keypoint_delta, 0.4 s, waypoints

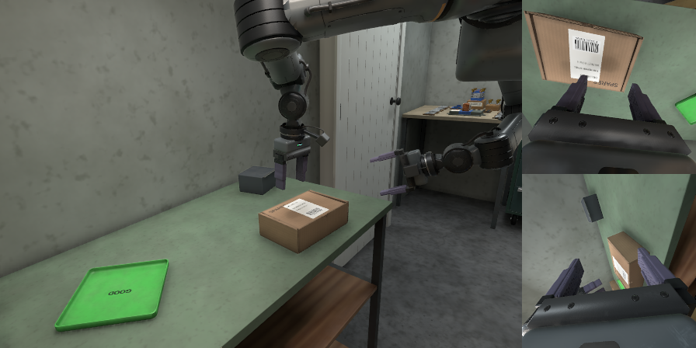R 340 343 920, -82 35 45, 25 93 -27, 94. L 64 307 830, -6 100 6, -73 -1 -68, 71. Base. Camera 483, -2 32 95, 100 6 0

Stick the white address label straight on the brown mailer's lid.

R500500500501504499499496501 L487488497481500487515500518 B500500500
